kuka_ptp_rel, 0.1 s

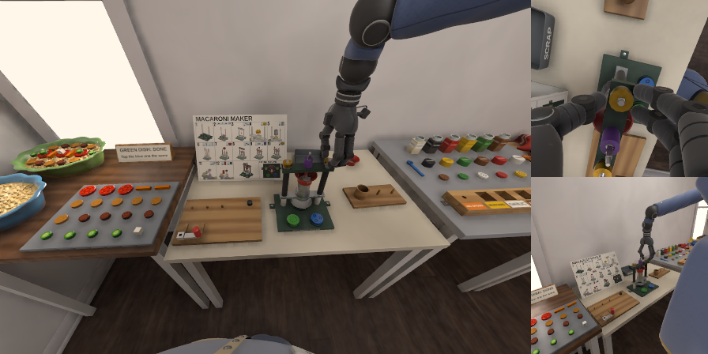R joints 136 32 -121 120 -67 30 -26, 641 -135 242, 1 0 -100, -94 -34 -1, 32, tips 0 -28 176, 15 26 178, -15 26 178. Torso joints 544. Head 8 42. Camera 138 7 586, 74 11 -67, 14 -99 0

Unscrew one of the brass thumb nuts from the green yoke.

PTP_REL {A1 -0.29, A2 0.18, A3 0.32, A4 0.00, A5 -0.42, A6 -0.13, A7 10.05}
GRIP(32.3)
SET_torso({t1 -1.0})
